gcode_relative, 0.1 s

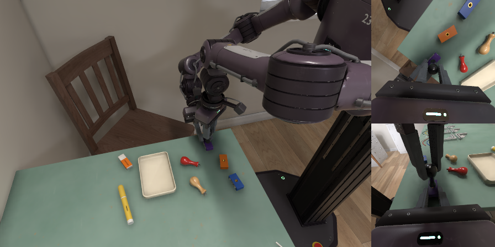R 428 -85 18, -11 88 -46, 99 12 -1, 24. L 424 -62 72, 0 0 -100, 70 71 0, 26. Camera 570 446 642, -9 -70 -71, -99 14 -1

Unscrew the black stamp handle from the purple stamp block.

T1 G91 G1 X0.0 Y0.0 Z0.0 A0.0 B0.0 C0.0 S0.7
T2 G91 G1 X0.0 Y-0.3 Z0.8 A0.1 B0.1 C7.9 S17.3
